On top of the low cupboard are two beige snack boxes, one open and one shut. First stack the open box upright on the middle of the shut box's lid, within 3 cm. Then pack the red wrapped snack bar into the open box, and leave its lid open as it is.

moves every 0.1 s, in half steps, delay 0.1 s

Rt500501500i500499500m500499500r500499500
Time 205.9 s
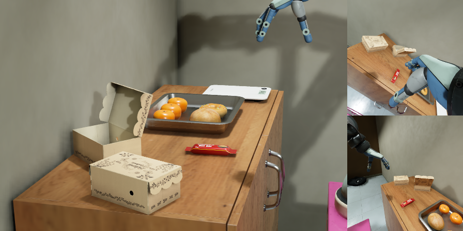C515 R559539547500600499403500526080t513490603i518589604m503590605r489590602l476588586e686509564

R488504497500502500500t500509501i500491501m500491500r500491500l500493504
R466514493501506502500t500511501i500486501m500488500r500488500l500491504
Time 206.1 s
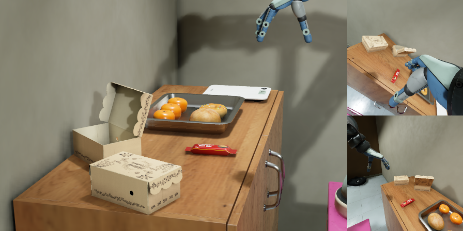C515 R558539547500600499404500526080t513492604i518586605m503587605r489587602l476587587e685508564

R441526488502508504500t500515501i500486501m500488500r500488500l501491504
R424536485502512504500t500513500i500488500m500488500r500488500l501491503
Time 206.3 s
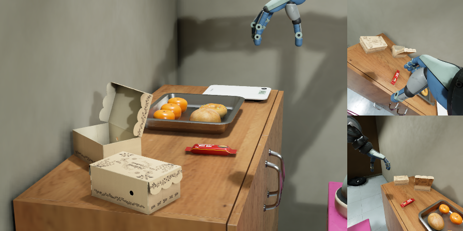C515 R551542546499600500404499529064t513501605i518576606m503578605r490578602l477579590e680506561

R414540482503514503500t500512500i500489500m500488500r500488500l500488502
R411540481503514503500t500512500i500490500m500488500r500488500l500485501
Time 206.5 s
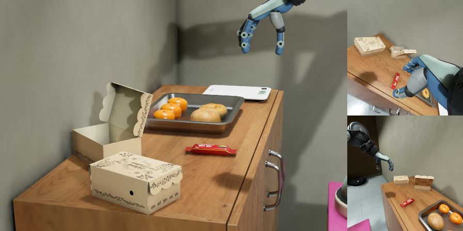C515 R542546544498600501406498534049t513509605i518569606m503571605r490571602l477573592e671503558

R410540482502512504500t500502500i500500499m500498500r500494500l500493500
R410538482502510504500t501511498i500495499m500498499r500495500l500496500
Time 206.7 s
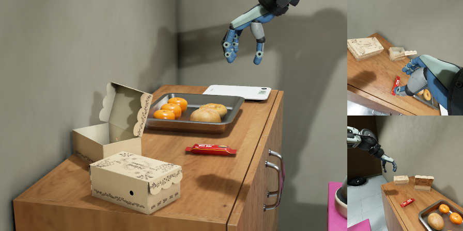C515 R532551542497600502408497539038t513514605i518565605m503566605r490565602l477565592e661500556

R410540484502508504500t500502500i500496500m500496500r500496500l500498500
R409542485502508504500t500503500m500495500
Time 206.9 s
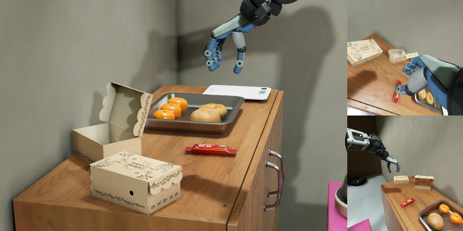C515 R522555540497600503409496542033t513518604i518563605m503566605r490563602l477564592e650498555

R418538487502510504500m500496500e405486502
R432530488502508504500t500510498i500495499
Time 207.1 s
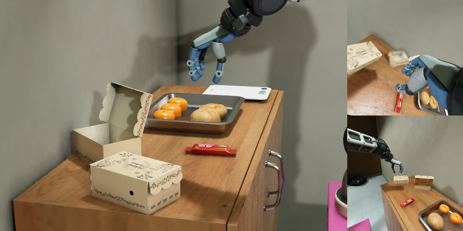C515 R513560539496600503411495545032t513517604i518561605m503562605r490561602l477563592e639496555

R441526488502506504500t502521494i500489497m500495498
R441526490502508504500t500499500i500501500m500499500e447518442
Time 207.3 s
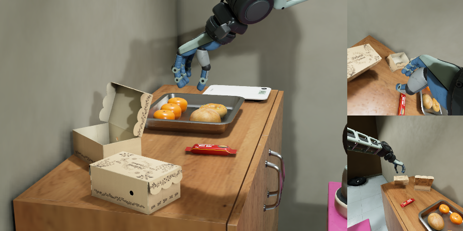C515 R506563538495600504412493547020t513526603i518556604m503561605r490561602l477563592e632496553

R434528493502510504500e450536404
R428532494502512504500e442546394
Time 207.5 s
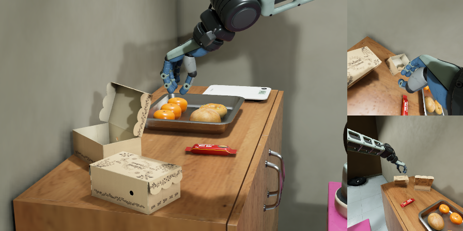C515 R499565537494600505414492551023t513523603i518558605m503560605r490561602l477563592e627500543

R419536498502516506500
R415538506502520506500
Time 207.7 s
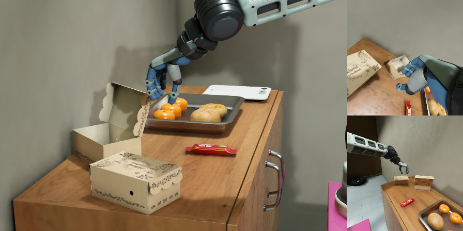C515 R490569537492600506417490555029t513519604i518561605m503561605r490561602l477563592e619505532

R417538518502520506500
R425536532502518506500
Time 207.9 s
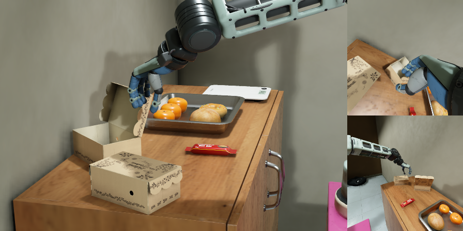C515 R481574538491599508422488562030t513518604i518561605m503561605r490561602l477563592e610511525

R434544539502516506500
R445550539502514506500
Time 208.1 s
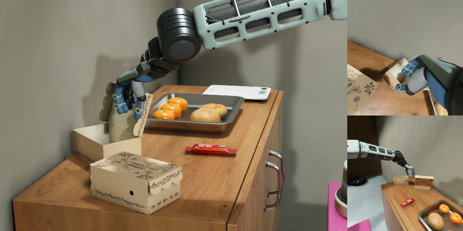C515 R473579542490599509426486566030t513518604i518561605m503561605r490561602l477563592e601516520

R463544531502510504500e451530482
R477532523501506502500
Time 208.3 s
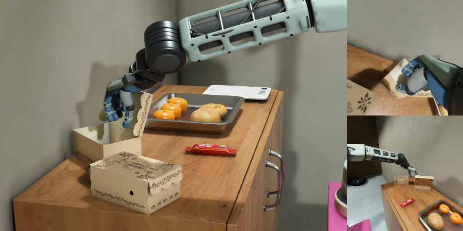C515 R468584546489599511429485569030t513518604i518561605m503561605r490561602l477563592e596520518

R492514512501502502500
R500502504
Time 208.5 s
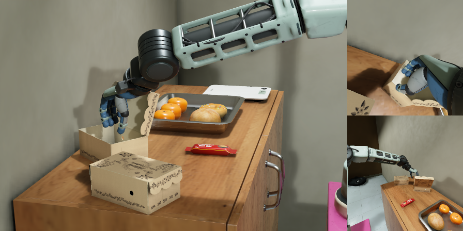C515 R467586547489599511430485570030t513518604i518561605m503561605r490561602l477563592e594521517

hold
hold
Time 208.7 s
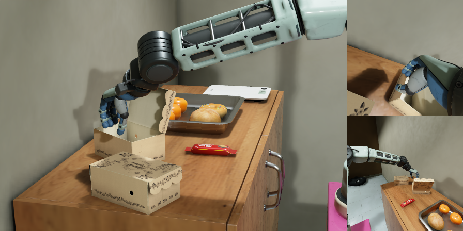C515 R467586548489599511430484570030t513518604i518561605m503561605r490561602l477563592e594521517

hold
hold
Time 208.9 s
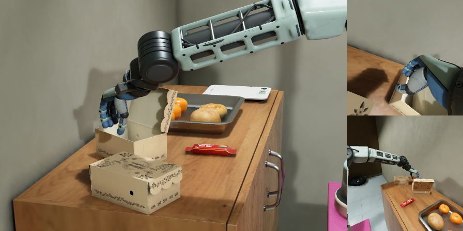C515 R467586548489599511430484570030t513518604i518561605m503561605r490561602l477563592e594521517

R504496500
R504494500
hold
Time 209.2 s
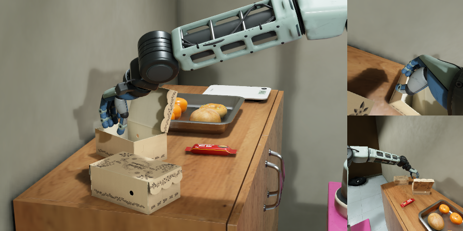C515 R467586547489599511430484570030t513518604i518561605m503561605r490561602l477563592e594521517

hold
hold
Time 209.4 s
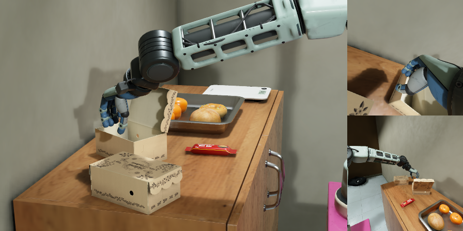C515 R467586547489599511430484570030t513518604i518561605m503561605r490561602l477563592e594521517

R522502510500498500500
R542506521500494500500
R556508528500490500500
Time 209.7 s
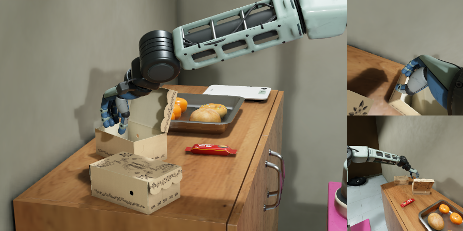C515 R470587549489599511429484569030t513518604i518561605m503561605r490561602l477563592e598519518

R560508533500488500500
R553508527500490500500
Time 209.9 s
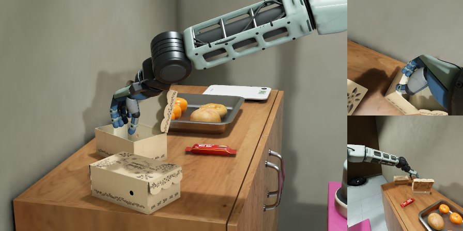C515 R476588552488599511426484566030t513518604i518561605m503561605r490561602l477563592e603515521

R537504519500494500500
R520502511
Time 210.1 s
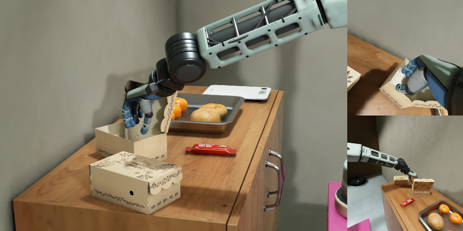C515 R481589555488599510424484563030t513518604i518561605m503561605r490561602l477563592e607513523

hold
hold
